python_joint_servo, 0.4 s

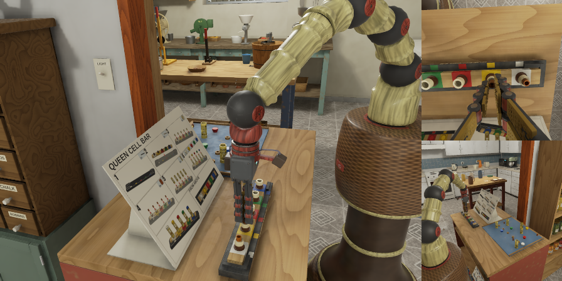R joints -35 46 16 60 0 57 56, 648 438 88, 0 0 -100, 36 93 0, 10. Torso joints 263. Base. Camera 750 1093 595, -3 -91 -42, -100 5 -4
arm.servo_j([-0.615, 0.803, 0.281, 1.051, 0.002, 1.001, 0.979])
arm.gripper.move(0.010)
torso.move(0.263)
base.move(0.000, 0.000, 0.000)

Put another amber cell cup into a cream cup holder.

arm.servo_j([-0.616, 0.805, 0.285, 1.054, 0.001, 0.992, 0.980])
arm.gripper.move(0.007)
